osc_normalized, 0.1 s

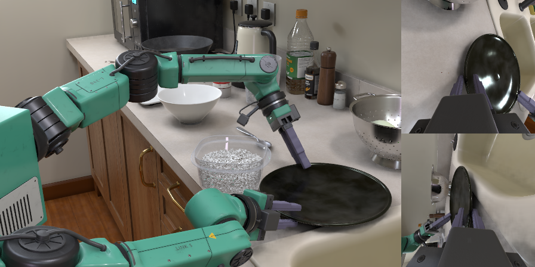R 509 353 941, 40 83 -40, -11 -39 -91, 20. L 483 580 940, 55 -27 -79, 40 -75 53, 24. Camera 681 -490 1459, -36 85 -38, 93 38 -3

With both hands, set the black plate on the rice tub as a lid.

[0.000, 0.000, 0.000, 0.000, 0.000, 0.000, 1.00, 0.000, 0.000, 0.000, 0.000, 0.000, 0.000, 1.00]
